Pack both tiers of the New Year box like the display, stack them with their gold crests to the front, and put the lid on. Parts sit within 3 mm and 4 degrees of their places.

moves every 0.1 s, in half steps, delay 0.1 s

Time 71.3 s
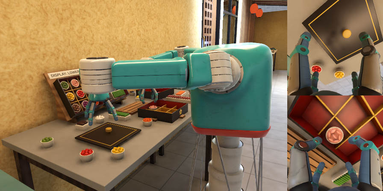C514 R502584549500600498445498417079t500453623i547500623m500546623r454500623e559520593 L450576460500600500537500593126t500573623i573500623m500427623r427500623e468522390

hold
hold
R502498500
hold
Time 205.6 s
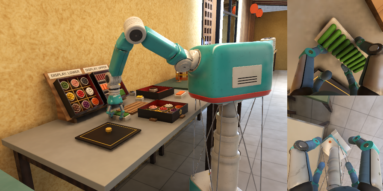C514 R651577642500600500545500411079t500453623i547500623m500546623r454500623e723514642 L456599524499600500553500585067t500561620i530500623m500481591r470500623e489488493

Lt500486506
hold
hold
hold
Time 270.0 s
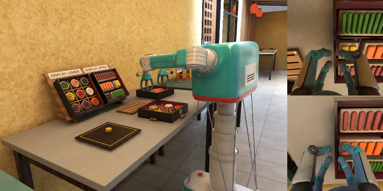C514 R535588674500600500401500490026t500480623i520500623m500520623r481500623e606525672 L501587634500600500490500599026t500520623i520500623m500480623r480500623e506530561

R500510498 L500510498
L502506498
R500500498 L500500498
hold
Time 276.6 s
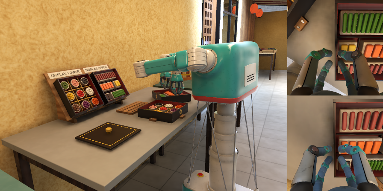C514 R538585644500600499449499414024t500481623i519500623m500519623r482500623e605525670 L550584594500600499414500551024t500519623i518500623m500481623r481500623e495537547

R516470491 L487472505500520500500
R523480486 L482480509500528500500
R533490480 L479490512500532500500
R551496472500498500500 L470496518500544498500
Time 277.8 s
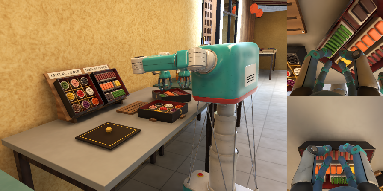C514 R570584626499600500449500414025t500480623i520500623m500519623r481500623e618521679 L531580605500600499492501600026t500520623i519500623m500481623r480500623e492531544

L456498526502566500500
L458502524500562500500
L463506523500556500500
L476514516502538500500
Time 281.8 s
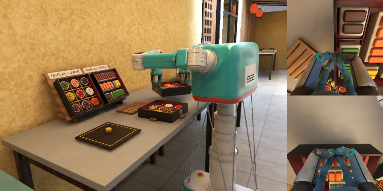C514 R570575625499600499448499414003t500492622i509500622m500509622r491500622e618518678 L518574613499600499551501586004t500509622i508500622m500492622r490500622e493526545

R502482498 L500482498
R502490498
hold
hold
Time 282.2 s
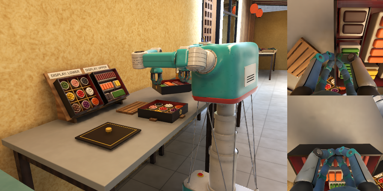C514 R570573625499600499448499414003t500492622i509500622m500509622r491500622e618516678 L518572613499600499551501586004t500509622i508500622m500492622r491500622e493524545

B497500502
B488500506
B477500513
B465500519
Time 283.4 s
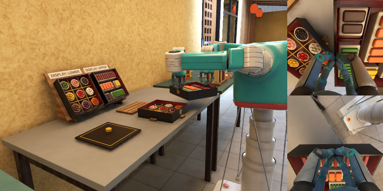C514 R601573587499600499463499407003t500492622i509500622m500509622r491500622e638516650 L552571567499600499537501593004t500509622i508500622m500492622r491500622e534524499

Lt500480486m499529477 B462503544
B473504541
B485505533
B498505526
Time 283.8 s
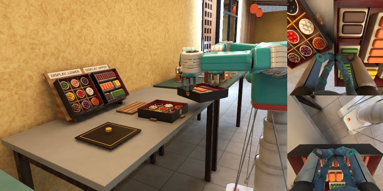C514 R609573576499600499469499405003t500492622i509500622m500509622r491500622e645516640 L562571553499600499531501595004t500509622i508500622m500492622r491500622e551524483

B513506521
B527507518
L496496501 B539507512
Lm499529477 B549506510
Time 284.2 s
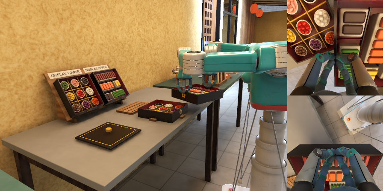C514 R596573572499600499479499402003t500492622i509500622m500509622r491500622e627516639 L551572544499600499520501598004t500509622i508500622m500492622r491500622e550524473

R502494502 Lm499529477 B556507514
Lm499529477 B560507518
R500494498 Lm499529477 B560508518
Lm499529477 B557508515
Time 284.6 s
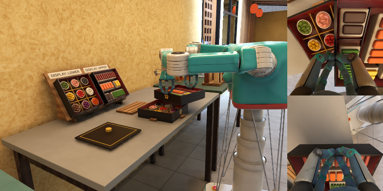C514 R566573574499600499490499400003t500492622i509500622m500509622r491500622e592516643 L525572541499600499509501600004t500509622i508500622m500492622r491500622e534524470

Lm499529477 B552509510
Lm499529477 B543509504
Ri471500476m500471477r529500477 Lm498529477 B531510496
R508492500500500500500 Lm498529477 B519511486
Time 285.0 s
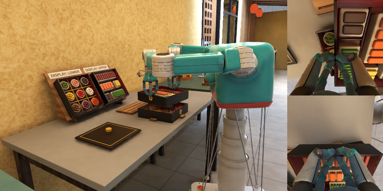C514 R542573573500600499500499400003t500492622i509500622m500509622r491500622e559516644 L504572536500600499499501600004t500509622i508500622m500492622r491500622e519524466

Lm498529477
Lm498529477
Lm498529477
Lt499480486m498529477
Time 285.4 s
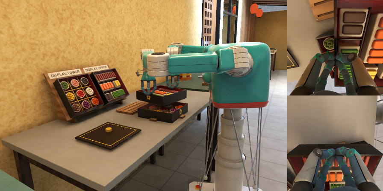C514 R542573576500600499496499400003t500492622i509500622m500509622r491500622e558516646 L503571541499600499503501600004t500509622i508500622m500492622r491500622e513524469

Lt499480486m498529477
Lt499480486m498529477
Lt499480486m498529477
Lt499480486m498529477
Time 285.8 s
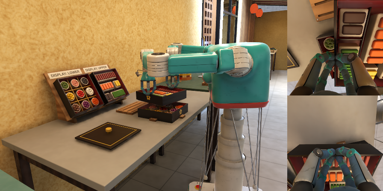C514 R542573576500600499496499400003t500492622i509500622m500509622r491500622e558516646 L503572540499600499503501600004t500509622i508500622m500492622r491500622e513524469

Lt499480486m498529477
Lt499480486m498529477
R500494500500496500500 L507492495500496500500t499480486m498529477 B500500500
R495494505498486500500 L511492486498486500500t499480486m498529477
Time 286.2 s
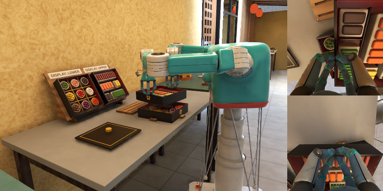C514 R542573576500600499497499400003t500492622i509500622m500509622r491500622e558516646 L503572540499600499502501600004t500509622i508500622m500492622r491500622e513524469

R491494506498478500500 L521490478498478500500t499480486m498529477
R480496510498470498500 L522492474496470499500t499480486m498529477
R476496507498466498500 L524494470496466499500t499480486m498529477
R478494506498464500500 L531492470500464500500t499480486m498529477
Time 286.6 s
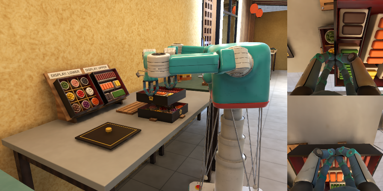C514 R538573577501600497516497401003t500492622i509500622m500509622r491500622e559517647 L506572535501600497483503599004t500509622i508500622m500492622r491500622e514524465

R477494503500464500500 L535492470500464500500t499480486m498529477r530501475
R473494501500464500500 L532494472500464500500t499480486m498529477
R474494499500464500500 L532494474500464500500t499480486m498529477
R476492499500466500500 L535492477500466500500t499480486i472501477m498529477
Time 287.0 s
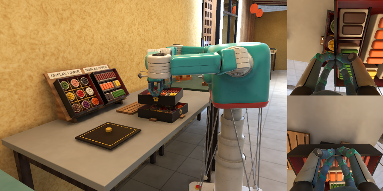C514 R532573578502600496542496409003t500492622i509500622m500509622r491500622e558518647 L513572529501600497457503590004t500509622i508500622m500492622r491500622e514525459

R474492497502466500500 L535492479500466500500t499480486i472501477m498529478
R473492494502464500500 L535494481498464500500t499480486i472501477m498529478
R471494492500464500500 L535494481498464500500t499480486i472501477m498529478
R471494490500464500500 L536492483500464500500t499480486i472501477m498529477r530501475
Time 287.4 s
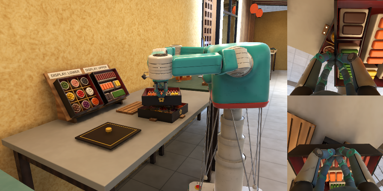C514 R525573577502600497565496424004t500492622i509500622m500509622r491500622e556519643 L520571525502600497435503576004t500509622i508500622m500492623r490500622e514525454

R472492488502466500500 L537494487500464500500t499480486i472501477m497529477r530501475
R472492486502466500500 L535494489498464500500t499480486i472501477m497529477r530501475
R471494484502464500500e484494468 L535494491498466500500t499480486i472501477m497529477r530501475
R471492482502464500500e485492466 L536494493500466500500t499480486i472501477m497529477r530501475
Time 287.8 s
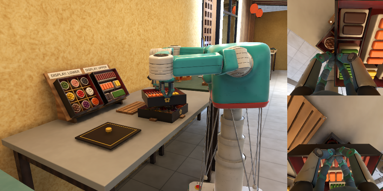C514 R518573574503600498583496444004t500492622i509500622m500509622r491500622e553520638 L528571522503600498417503555004t500509622i508500622m500492623r491500622e515525452

R473492480500464500500e485498466 L538494494500464500500t499480486i472501477m497529477r530501475
R474494478500466500500e488500471 L535494497498464500500t499480486i472501477m497529477r530501475
R474494478502466500500 L535494501498466500500t499480486i472501477m497529477r530501475
R473492474502464502500 L534492503500466500500t499480486i472501477m497529477r530501475
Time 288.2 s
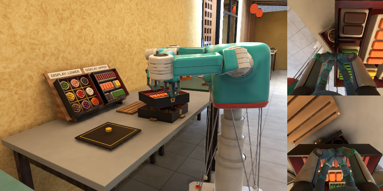C514 R512574569504600498595495468004t500492622i509500622m500509622r491500622e549520631 L535572522503600499405503531004t500509622i508500622m500492623r490500622e515525452

R475490470502464502500i471501475r528501478 L534492503500464500500t499480486i472501477m497529477r530501475
R477492471502464500500 L534494505500464500500t499480486i472501477m497529477r530501475
R478492469502464502500 L531494508500464500500t499480486i472501477m497529477r530501475
R478492467499464504500 L531496510498464500500t499480486i472501477m497529477r530501475
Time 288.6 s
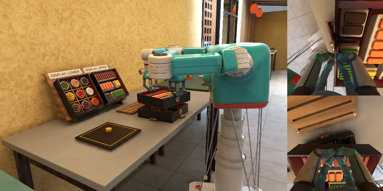C514 R507573562505600500600495495004t500492622i509500622m500509622r491500622e546520622 L541571523503600500400503504004t500509622i508500622m500492623r491500622e514524455

R484490470499468504500 L528496512498468502500t499480486i472501477m497529477r530501475
R489490475501474504500 L524496511497474504500t499480486i472501477m497529477r530501475
R491492484501482504500 L517494508500482502500t499480486i472501477m497529477r530501475
R495492493 L510494502t499480486i472501477m497529477r530501475
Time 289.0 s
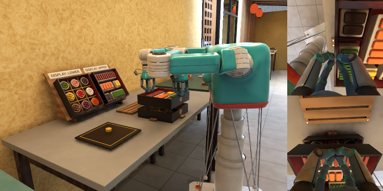C514 R503573556503600500598498518004t500492622i509500622m500509622r491500622e545520614 L546572525501600499402501481004t500509622i508500622m500492623r491500622e514524460

Lt499480486i473501478m497529478r530501475
Lt499480486i473501478m497529478r531501475
Lt499480486i473501478m497529478r531501475
R497494504502500500500 L502496500500500498500t499480486i473501478m497529477r531501475
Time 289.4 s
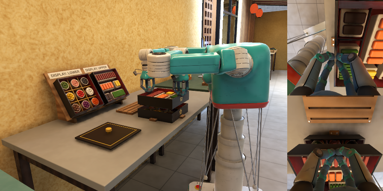C514 R503573555502600500598498520004t500492622i509500622m500509622r491500622e545520613 L546572526501600500402501480004t500509622i508500622m500492623r491500622e513524461

R493498505504500499500 L497498504503500496500t499480486i473501478m497529477r531501475
R491500504507500497500 L497498504505500495500t499480486i473501478m497529477r531501474
R496496501507500495500 L498496500505500495500t499480486i473501478m497529477r531501474
R498492498507500497500 L500496498505500495500t499480486i473501478m497529477r531501474
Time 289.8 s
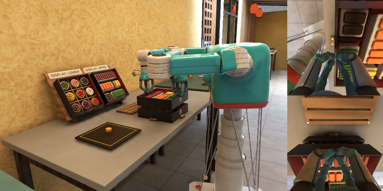C514 R501574556505600502598495520004t500492622i509500622m500509622r491500622e544520611 L545572526504600503402504479004t500509622i508500622m500492623r491500622e514525459

R500492498 Lt499480486i473501478m497529477r531501474
R502492500500500502500 L504494501498500500500t499480486i473501478m497529477r531501474
R504492503497500504500 L505494503495500503500t499480486i473501478m497529477r531501474
R505498505495500505500 L505500505495500505500t499480486i473501478m497529477r530501475
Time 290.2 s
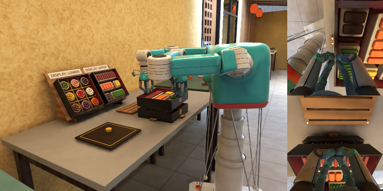C514 R501574555505600504598494520004t500492622i509500622m500509622r491500622e544520609 L545572526505600503402506479004t500509622i508500622m500492623r491500622e514526458

R505508505494500507500 L505510505494500507500t499480486i473501478m497529477r530501475
R503514505495500505500i471501475r528501478 L505514505495500505500t499480486i473501478m497529477r531501474
R502512502i471501475r528501478e501506506 L504514503t499480486i473501478m497529477r531501474
R502510500i471501475r528501478e500502500 L504512499t499480486i473501478m497529477r531501474
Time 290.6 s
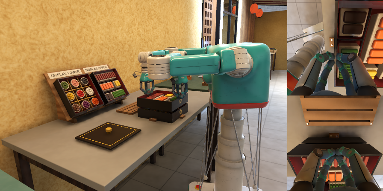C514 R502577556502600499598498520004t500492622i509500622m500509622r491500622e545522613 L545576527501600500402501479004t500509622i508500622m500492623r491500622e513526462

R502506498i471501475r528501478e502502502 L505508497t499480486i473501478m497529477r531501474
R502504498t500518487i471501475r528501478e500504498 L504504499t499480486i473501478m497529477r530501475
Ri471501475r528501478e500502498 Lt499480486i473501478m496529477r530501475
Ri471501475r528501478 Lt499480486i473501478m496529477r530501475
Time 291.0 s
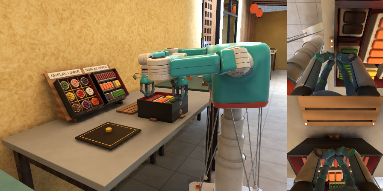C514 R502580556502600499598498520004t500492622i509500622m500509622r491500622e545523613 L545578527501600500402501479004t500509622i508500622m500492623r491500622e514528462

Ri471501475r528501478 Lt499480486i473501478m496529477r530501475
Ri471501475r528501478 Lt499480486i473501478m496529477r530501475
R502498500t500510494i483501489m500484490r516501490 L504500499t499489493i485501490m498516490r517501489
R502496500t500501500i499500500m500499500r501500500 L504496499t500499500i499500500m500501500r501500500
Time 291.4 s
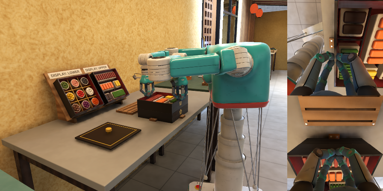C514 R502580556502600499598498520004t500492622i509500622m500509622r491500622e545523613 L545578527501600500402501479004t500509622i508500622m500492623r491500622e514528462

R502490500t500499500i502500500m500501500r499500500 L504492499t500502500i501500500m500499500r498500500
R502484500t500497500i503500500m500502500r498500500 L502486500t500502500i502500500m500497500r497500500
R502480500t500497499i503500499m500503499r497500499 L502480500t500503499i503500499m500497499r497500499
R502478500t500497499i503500499m500502499 L502478500t500504499i505500499m500494499r496500499
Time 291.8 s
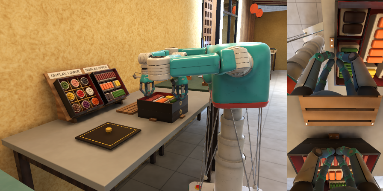C514 R502578556502600500598498520010t500489622i511500622m500512623r488500623e545523613 L545577527502600500402501479010t500512623i511500623m500489623r487500623e514527462

R502482498t500498500i503500500m500504500r497500500 L502484498t500504500i506500500r496500500
Rt500497501i503500501r497500500 Lm500496501
Ri503500501 Li503500501m500498501
Rt500498501m500502500r498500500 L502496500
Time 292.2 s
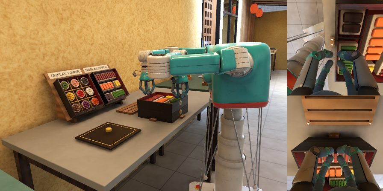C514 R502575556502600500598498520016t500486622i514500622m500515623r485500623e545521613 L545574527502600500402501479019t500516623i516500622m500484623r484500623e513525462

Rt500498501r498500501
R502492500 L500492500t500509501i509500501m500491500r491500501
R502482500 L500484500t500511500i511500500m500489500r489500500
R501472504 L498472498t500509500
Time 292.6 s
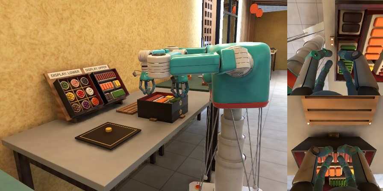C514 R502575556502600500598498520019t500484623i516500623m500517623r483500623e545521613 L545573527502600500402502479027t500521623i520500623m500480623r480500623e513525462

R500466512 L495462495500504500500
R500470520500502502500 L486462489500510500500
R498482528 L473474482500514500500
R496492540500504500500 L466486479500518500500
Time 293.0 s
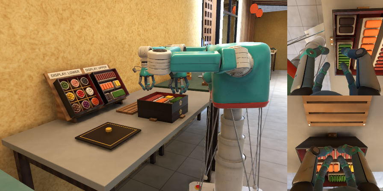C514 R501569560501600499598499519020t500483623i516500623m500517623r483500623e545518616 L543566525502600500401501484040t500527623i527500623m500473623r473500623e514521460

R492496560500506498500e512494543 L462494476500520500500
R489498583500508500500 L448496467500526500500
R484498607502512500500 L426498454500538500500
R483498621502512500500 L408498442500548500500
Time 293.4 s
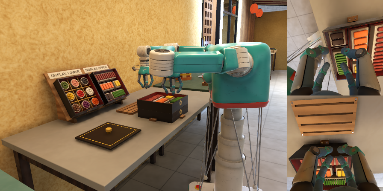C514 R499569575501600500599499514020t500483623i516500623m500517623r483500623e548517625 L531565519502600499400502503041t500527623i527500623m500473623r473500623e515521451

R483498621500512502500 L395498435500554502500
R484508605500512502500 L397498436502554502500
R488522579500508500500 L410498443502548502500
R494532548500504500500e510510520 L430498455500538502500
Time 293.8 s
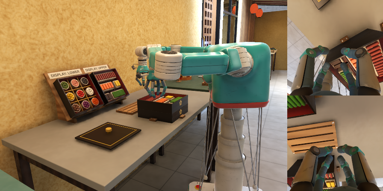C514 R495571600500600500600500505020t500483623i516500623m500517623r483500623e554519640 L509565506502600499408502540041t500527623i527500623m500473623r473500623e519522436

R498532522 L453498470500526502500
R501520506 L462498476500522500500
R502508500 L457498473500524500500
L438498463500532502500
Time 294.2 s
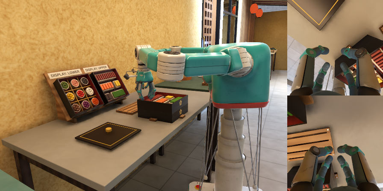C514 R495577605501600500600499504020t500483623i516500623m500517623r483500623e555521643 L497566499501600499419502558041t500527623i527500623m500473623r473500623e521522432

R502496498500502500500 L419498449502542502500
L410498443502548500500
R500496498 L411496445502546500500
L429496457500538502500
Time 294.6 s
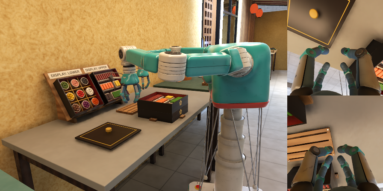C514 R495577604501600500600499503020t500483623i516500623m500517623r483500623e555521643 L479566488501600500441501581041t500527623i527500623m500473623r473500623e522522430

L453498470500528502500
L462500476500522502500
L457504473500522502500
L449522469500526500500
